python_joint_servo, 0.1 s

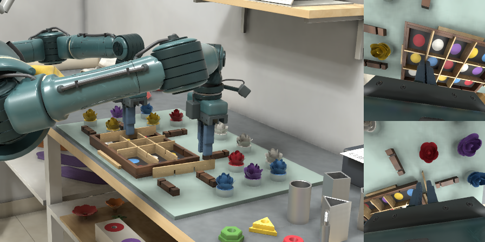R joints 109 31 -111 87 -72 81 -124, 513 -151 62, 0 1 -100, -9 -100 -1, 13. L joints 89 28 -82 103 90 -97 75, 432 76 55, 0 0 -100, 0 -100 0, 2. Torso joints 252. Base. Camera -196 -1237 514, 49 82 -29, 86 -51 2
right.servo_j([1.906, 0.541, -1.930, 1.510, -1.265, 1.407, -2.156])
right.gripper.move(0.013)
left.servo_j([1.547, 0.490, -1.429, 1.792, 1.578, -1.700, 1.304])
left.gripper.move(0.002)
torso.move(0.252)
base.move(0.000, 0.000, 0.000)

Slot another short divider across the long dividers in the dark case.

right.servo_j([1.900, 0.541, -1.937, 1.522, -1.276, 1.400, -2.144])
left.servo_j([1.541, 0.490, -1.433, 1.792, 1.571, -1.696, 1.306])
left.gripper.move(0.000)
